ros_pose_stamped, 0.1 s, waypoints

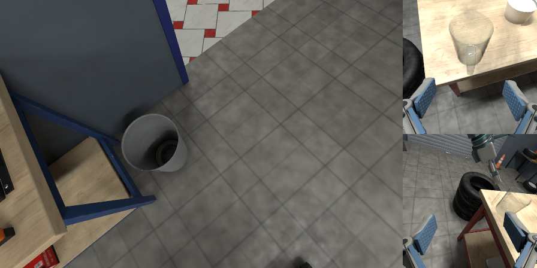R 465 -76 622, 24 91 -35, 91 -9 40, 96. L 629 176 572, 76 -10 -64, -14 -99 0, 96. Base. Camera -880 -11 842, -31 5 -95, 47 87 -10
right_pose: {position: {x: 0.4655, y: -0.0756, z: 0.6216}, orientation: {x: -0.526, y: -0.629, z: -0.518, w: 0.243}}
right_gripper: {position: 0.0960}
left_pose: {position: {x: 0.6293, y: 0.1758, z: 0.5720}, orientation: {x: 0.904, y: -0.064, z: 0.421, w: 0.028}}
left_gripper: {position: 0.0960}
base: {forward: 0.0000, left: 0.0000, turn_left: 0.000}

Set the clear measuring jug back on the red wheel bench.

right_pose: {position: {x: 0.4659, y: -0.0754, z: 0.6216}, orientation: {x: -0.528, y: -0.628, z: -0.519, w: 0.239}}
left_pose: {position: {x: 0.6276, y: 0.1758, z: 0.5734}, orientation: {x: 0.904, y: -0.065, z: 0.422, w: 0.035}}
base: {forward: 0.0002, left: 0.0002, turn_left: 0.001}
